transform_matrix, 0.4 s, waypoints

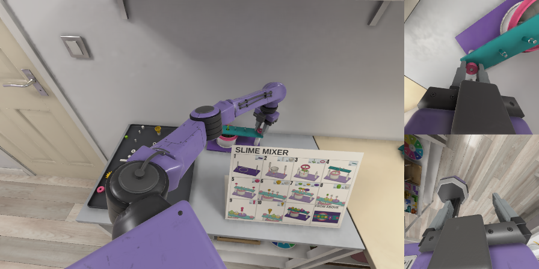R 347 -377 304, 0 0 -100, 0 -100 0, 94. L 647 427 119, 0 0 -100, -12 99 0, 27. Base. Head 58 46. Camera 93 68 713, 37 59 -72, 85 -53 0
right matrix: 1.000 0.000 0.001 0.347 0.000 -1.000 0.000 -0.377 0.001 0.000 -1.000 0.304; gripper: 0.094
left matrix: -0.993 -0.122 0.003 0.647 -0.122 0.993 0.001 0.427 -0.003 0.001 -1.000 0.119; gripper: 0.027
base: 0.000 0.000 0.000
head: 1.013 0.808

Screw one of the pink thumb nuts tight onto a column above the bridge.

right matrix: 1.000 0.000 0.001 0.347 0.000 -1.000 0.000 -0.376 0.001 0.000 -1.000 0.304
left matrix: -0.997 -0.081 0.003 0.647 -0.081 0.997 0.001 0.427 -0.003 0.001 -1.000 0.119; gripper: 0.017
head: 1.011 0.808
